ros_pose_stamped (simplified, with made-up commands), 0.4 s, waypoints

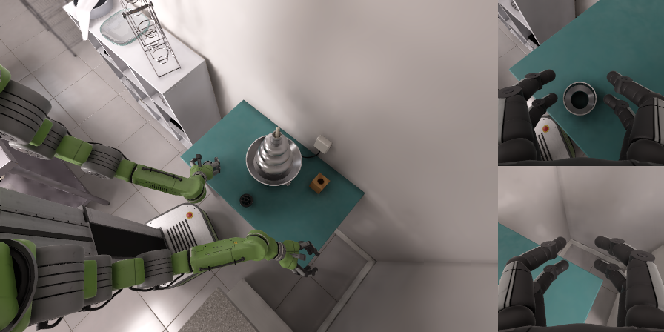R 588 -429 108, 61 -54 -57, -66 -75 0, 36, tips 19 -26 146, 18 26 146, -18 26 147, -18 -26 147. L 412 135 52, 34 62 -71, 87 -49 0, 67, tips 18 41 147, 18 -42 147, -18 -42 146, -18 42 147. Base. Camera 424 -336 1065, 14 34 -93, 88 -47 -4
right_pose: {position: {x: 0.5879, y: -0.4294, z: 0.1082}, orientation: {x: 0.830, y: -0.313, z: 0.431, w: 0.163}}
right_gripper: {position: 0.0364}
right_thumb: {thumb_x: 0.0185, thumb_y: -0.0264, thumb_z: 0.1464}
right_index: {index_x: 0.0184, index_y: 0.0260, index_z: 0.1465}
right_middle: {middle_x: -0.0184, middle_y: 0.0261, middle_z: 0.1467}
right_ring: {ring_x: -0.0184, ring_y: -0.0263, ring_z: 0.1466}
left_pose: {position: {x: 0.4119, y: 0.1347, z: 0.0520}, orientation: {x: -0.797, y: -0.468, z: -0.330, w: 0.194}}
left_gripper: {position: 0.0672}
left_thumb: {thumb_x: 0.0185, thumb_y: 0.0415, thumb_z: 0.1466}
left_index: {index_x: 0.0184, index_y: -0.0418, index_z: 0.1467}
left_middle: {middle_x: -0.0184, middle_y: -0.0420, middle_z: 0.1464}
left_ring: {ring_x: -0.0184, ring_y: 0.0420, ring_z: 0.1466}
base: {forward: 0.0000, left: 0.0000, turn_left: 0.000}

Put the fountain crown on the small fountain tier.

right_pose: {position: {x: 0.5873, y: -0.4297, z: 0.1084}, orientation: {x: 0.832, y: -0.312, z: 0.430, w: 0.163}}
right_gripper: {position: 0.0368}
right_thumb: {thumb_x: 0.0185, thumb_y: -0.0266, thumb_z: 0.1464}
right_index: {index_x: 0.0184, index_y: 0.0262, index_z: 0.1467}
right_middle: {middle_x: -0.0184, middle_y: 0.0263, middle_z: 0.1471}
right_ring: {ring_x: -0.0184, ring_y: -0.0265, ring_z: 0.1470}
left_pose: {position: {x: 0.4128, y: 0.1364, z: 0.0400}, orientation: {x: -0.799, y: -0.462, z: -0.332, w: 0.195}}
left_gripper: {position: 0.0394}
left_thumb: {thumb_x: 0.0185, thumb_y: 0.0263, thumb_z: 0.1467}
left_index: {index_x: 0.0184, index_y: -0.0271, index_z: 0.1468}
left_middle: {middle_x: -0.0184, middle_y: -0.0274, middle_z: 0.1464}
left_ring: {ring_x: -0.0184, ring_y: 0.0273, ring_z: 0.1467}
base: {forward: 0.0002, left: -0.0001, turn_left: 0.000}
